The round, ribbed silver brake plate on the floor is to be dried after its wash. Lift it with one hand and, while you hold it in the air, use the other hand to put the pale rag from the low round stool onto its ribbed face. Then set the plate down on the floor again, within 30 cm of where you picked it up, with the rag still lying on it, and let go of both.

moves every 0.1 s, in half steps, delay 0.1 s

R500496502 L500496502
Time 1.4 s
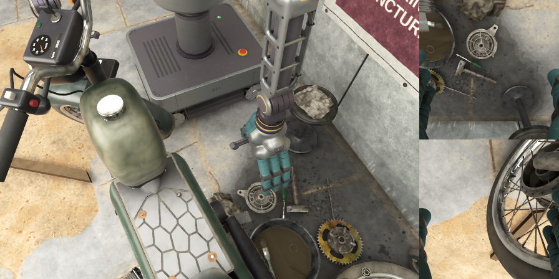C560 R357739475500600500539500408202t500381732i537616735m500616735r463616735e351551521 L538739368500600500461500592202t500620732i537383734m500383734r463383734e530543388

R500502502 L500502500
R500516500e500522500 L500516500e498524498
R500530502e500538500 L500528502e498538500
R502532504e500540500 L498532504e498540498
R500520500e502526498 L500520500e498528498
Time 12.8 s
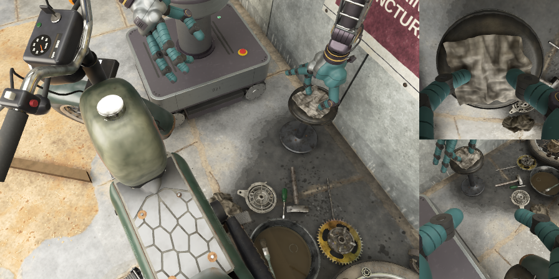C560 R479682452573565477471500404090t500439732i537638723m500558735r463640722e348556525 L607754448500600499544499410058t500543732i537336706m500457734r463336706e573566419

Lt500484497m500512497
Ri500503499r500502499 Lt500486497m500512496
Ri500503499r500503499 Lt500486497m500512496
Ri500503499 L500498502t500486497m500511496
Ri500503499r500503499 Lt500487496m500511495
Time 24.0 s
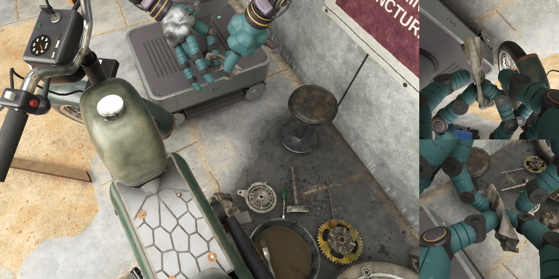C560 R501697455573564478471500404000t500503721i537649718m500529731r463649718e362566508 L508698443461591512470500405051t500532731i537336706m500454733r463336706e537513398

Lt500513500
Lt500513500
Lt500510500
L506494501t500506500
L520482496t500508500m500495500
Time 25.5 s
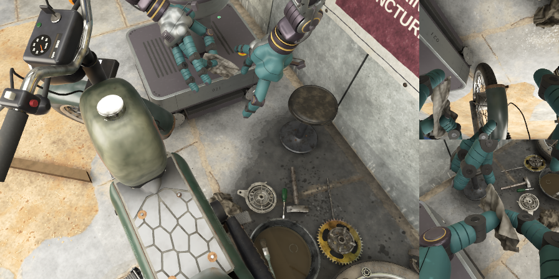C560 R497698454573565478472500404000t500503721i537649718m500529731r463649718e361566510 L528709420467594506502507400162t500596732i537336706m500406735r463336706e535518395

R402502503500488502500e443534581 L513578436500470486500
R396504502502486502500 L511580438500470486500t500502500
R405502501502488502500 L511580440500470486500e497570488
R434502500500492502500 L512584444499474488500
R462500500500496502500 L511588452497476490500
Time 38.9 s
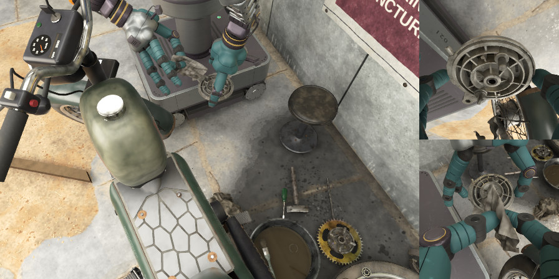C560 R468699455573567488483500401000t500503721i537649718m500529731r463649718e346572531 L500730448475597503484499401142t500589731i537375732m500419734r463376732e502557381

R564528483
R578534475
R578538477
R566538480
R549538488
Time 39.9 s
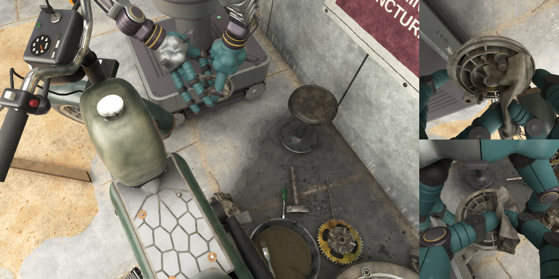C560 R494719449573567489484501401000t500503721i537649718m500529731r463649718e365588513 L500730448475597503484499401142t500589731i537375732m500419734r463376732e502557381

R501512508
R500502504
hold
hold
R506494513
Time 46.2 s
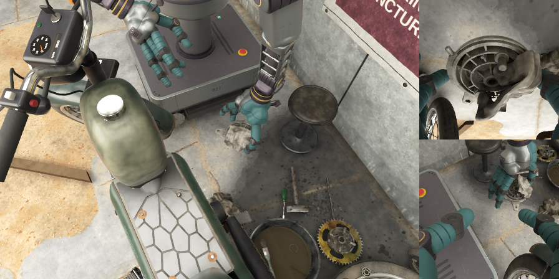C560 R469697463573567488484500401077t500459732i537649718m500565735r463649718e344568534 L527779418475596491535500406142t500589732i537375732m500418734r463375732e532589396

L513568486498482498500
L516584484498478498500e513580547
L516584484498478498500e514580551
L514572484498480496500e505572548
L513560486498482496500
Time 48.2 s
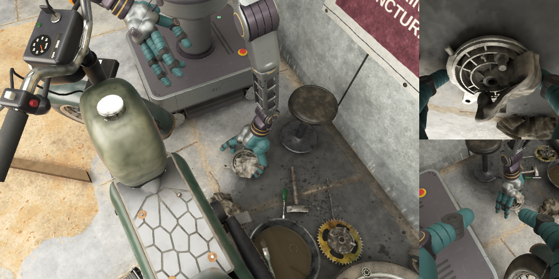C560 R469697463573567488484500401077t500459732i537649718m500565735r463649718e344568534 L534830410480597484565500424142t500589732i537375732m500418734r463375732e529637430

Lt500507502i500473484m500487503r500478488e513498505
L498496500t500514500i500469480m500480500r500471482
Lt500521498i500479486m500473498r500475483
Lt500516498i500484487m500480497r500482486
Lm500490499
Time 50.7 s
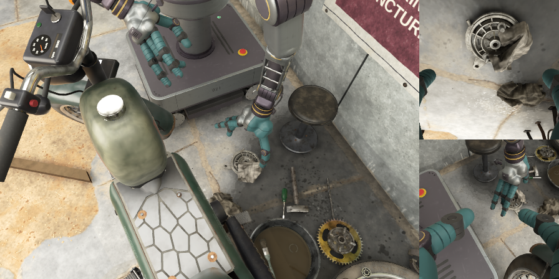C560 R469697463573567488484500401077t500459732i537649718m500565735r463649718e344568534 L533799412481597482565499424189t500610732i537336707m500393735r463335706e539605408

Lt500481505m500513503
Lt500481504m500513502
Lt500481503m500513502
Lt500483502m500513501
Lt500487501m500513501
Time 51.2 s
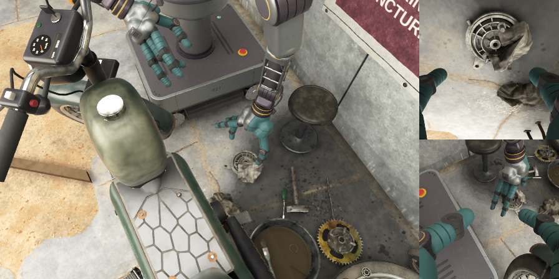C560 R469697463573567488484500401077t500459732i537649718m500565735r463649718e344568534 L533799412481597482565499424143t500585738i537336707m500413739r463335706e539605408

Lt500490500m500513501
Lt500492499m500513500
Lt500493499m500513500
Lt500493499m500513500
L500498498500502500500t500492498m500513499
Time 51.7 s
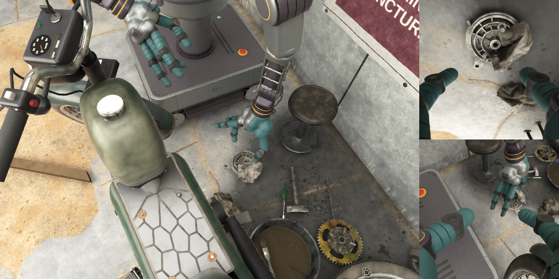C560 R469697463573567488484500401077t500459732i537649718m500565735r463649718e344568534 L533799412481597482565499424108t500569738i537336707m500433739r463335706e539605408

L499504492500506500500t500492498m500513499
L500512482500512500500t500492498m500513499e503512510
L505522469500522500500t500492497m500512498e502522514
L507530459500532500500t500492497m500509498
L509534453500536500500t500493497m500506498
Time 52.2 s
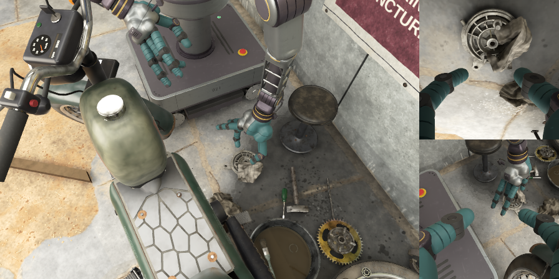C560 R469697463573567488484500401077t500459732i537649718m500565735r463649718e344568534 L533802409479597485557499418078t500558736i537336707m500452738r463335706e539608410

L509536453500534500500t500494497m500505498
L505540459498528500500m500504498
L503544470498522498500t500498499m500503498
L502546482498512496500
L501544490496504496500
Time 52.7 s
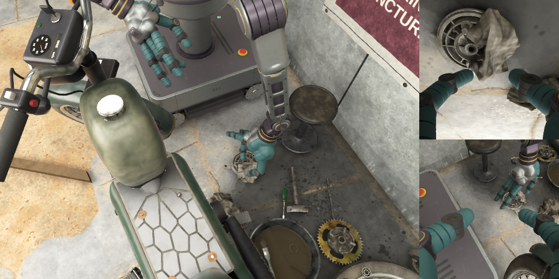C560 R469697463573567488484500401077t500459732i537649718m500565735r463649718e344568534 L535813398474596493530502405061t500549732i537336707m500460735r463335706e527623414

L500538498
L500530500
L502516500
hold
hold
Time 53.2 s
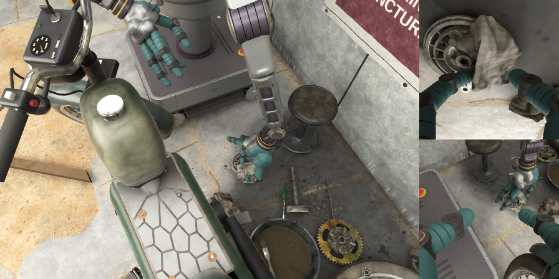C560 R469697463573567488484500401077t500459732i537649718m500565735r463649718e344568534 L535823396474596493528501404060t500549732i537336707m500461734r463335706e523635425

hold
hold
hold
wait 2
Lt500490501m500505501
Lt500483498m500512497
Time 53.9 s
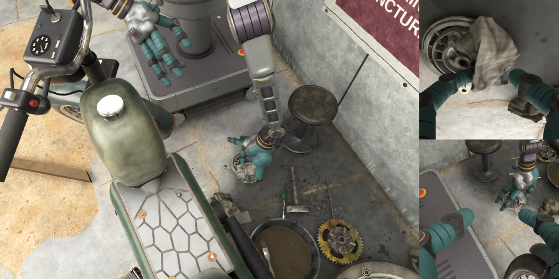C560 R469697463573567488484500401077t500459732i537649718m500565735r463649718e344568534 L535823396475597492529500404060t500549732i537336707m500461734r463335706e523635424

Lt500481496m500512497
Lt500481495m500512496
Lt500483496m500512496
Lt500485497m500512496
Lt500486496m500511495
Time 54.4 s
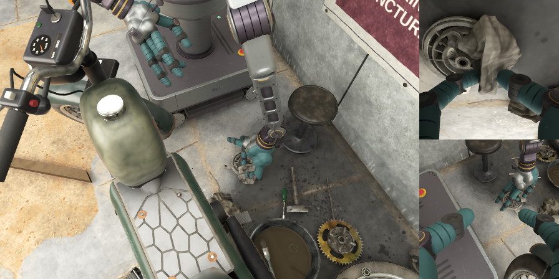C560 R469697463573567488484500401077t500459732i537649718m500565735r463649718e344568534 L535823396475597492529500404021t500526728i537336707m500477730r463335706e523635424

Lt500486496m500511495
Lt500486496m500511495
Lt500487496m500511495
Lt500486495m500511495
Lt500485494m500511495
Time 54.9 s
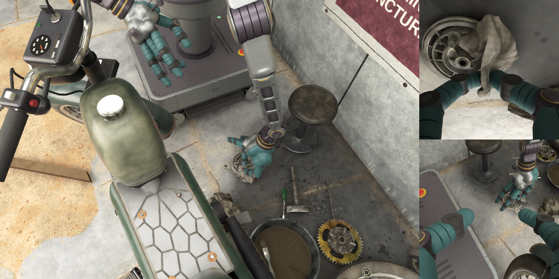C560 R469697463573567488484500401077t500459732i537649718m500565735r463649718e344568534 L535823396475597492529500404000t500513726i537336707m500484727r463335706e523635424

Lt500485494m500511495
L500490502t500484493m500511495
L498476504500504500500t500484493
L497462508500508500500t500484492m500511495
L494458519500514500500t500484492
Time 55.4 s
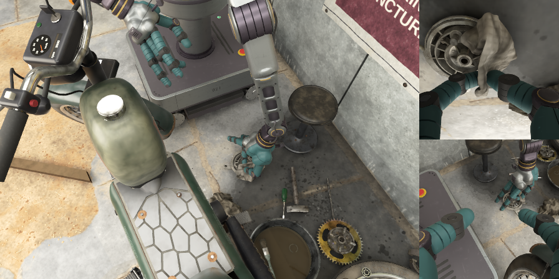C560 R469697463573567488484500401077t500459732i537649718m500565735r463649718e344568534 L535820397476597492527499404000t500509726i537336707m500481728r463335706e524632422

L493464531502520502500t500483492m500511495
L491476543502524502500
L492488549502526502500t500483491m500511495e506494495
L492498549502526502500
L492504539500522502500m500511495
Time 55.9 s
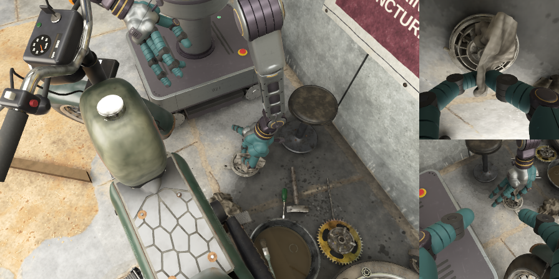C560 R469697463573567488484500401077t500459732i537649718m500565735r463649718e344568534 L533815407475597498506499400000t500506726i537336707m500477727r463335706e527622414

L495516529502516502500
L498526518502510502500
L495526509m500511496
L496518504498502500500t500486492
L498506502498502498500
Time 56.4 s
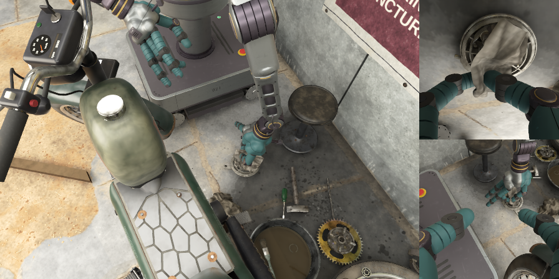C560 R469697463573567488484500401077t500459732i537649718m500565735r463649718e344568534 L531821413473596502495500400000t500504725i537336707m500476727r463335706e524629419

hold
L500496500
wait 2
Lt500509505m500501502
Lt500513504m500489504
hold
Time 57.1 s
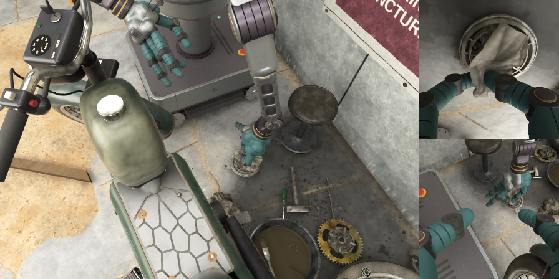C560 R469697463573567488484500401077t500459732i537649718m500565735r463649718e344568534 L531821413474597501494500400001t500505726i537336707m500475727r463335706e524630420

Lt500511501m500488503
Lt500512501m500488503
Lt500512502m500488503
Lt500514502m500490502
Lt500514502m500493502
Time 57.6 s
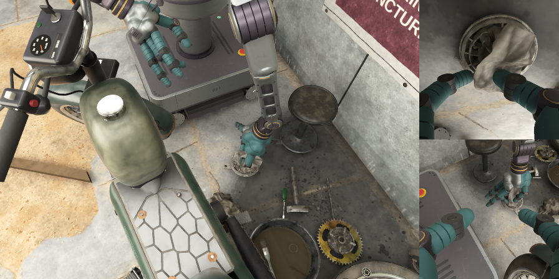C560 R469697463573567488484500401077t500459732i537649718m500565735r463649718e344568534 L531821413474597501494500400037t500523730i537336707m500458733r463335706e524630420

Lt500513501
Lt500513501
Lt500513500
Lt500511500
hold
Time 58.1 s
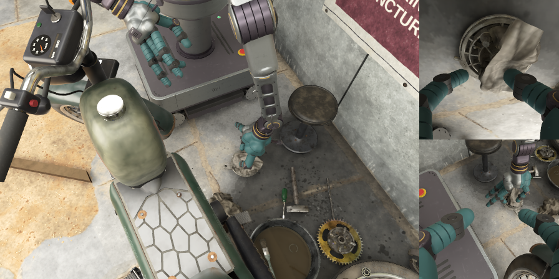C560 R469697463573567488484500401077t500459732i537649718m500565735r463649718e344568534 L531821413474597501494500400062t500542732i537336707m500451735r463335706e524630420

hold
L500482500
L500466500
L500456500
L498452500
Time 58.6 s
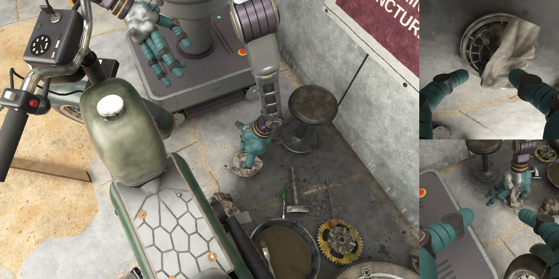C560 R469697463573567488484500401077t500459732i537649718m500565735r463649718e344568534 L532818413475597501494499400069t500549732i537336707m500451735r463335706e526626417

L498440496
L497426492e520432460
L497418490e520426460
L497420492e512430462
L495440494e503450471
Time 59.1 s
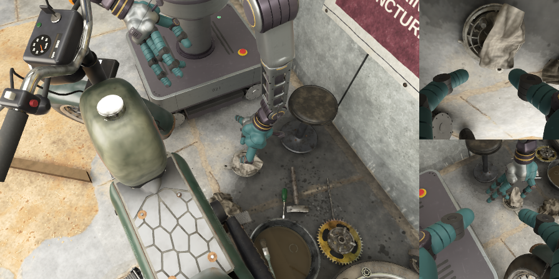C560 R469697463573567488484500401077t500459732i537649718m500565735r463649718e344568534 L531801411476597500494499400069t500549732i537336707m500451735r463335706e533607406

L496462496
L498482500
L500492500
hold
hold
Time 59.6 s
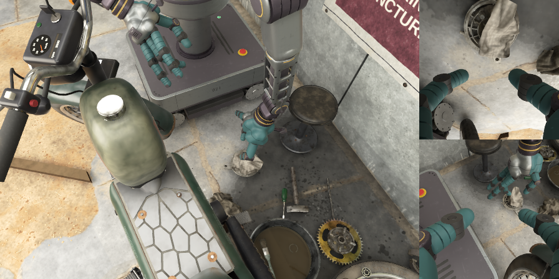C560 R469697463573567488484500401077t500459732i537649718m500565735r463649718e344568534 L530793410475597501494499400069t500549732i537336707m500451735r463335706e534599402

hold
hold
hold
hold
hold
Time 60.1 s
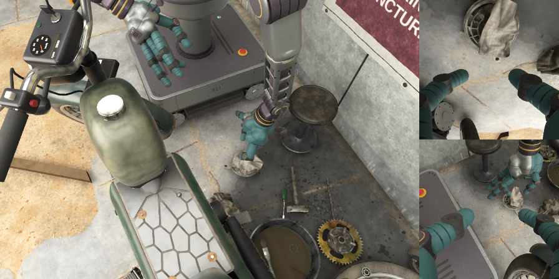C560 R469697463573567488484500401077t500459732i537649718m500565735r463649718e344568534 L530793410474597501494500400069t500549732i537336707m500451735r463335706e534599402

hold
hold
hold
hold
hold
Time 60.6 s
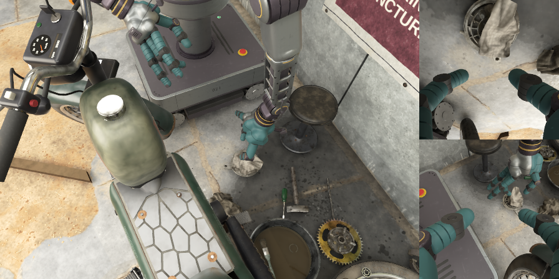C560 R469697463573567488484500401077t500459732i537649718m500565735r463649718e344568534 L530793410474597501494500400069t500549732i537336707m500451735r463335706e534599402

done
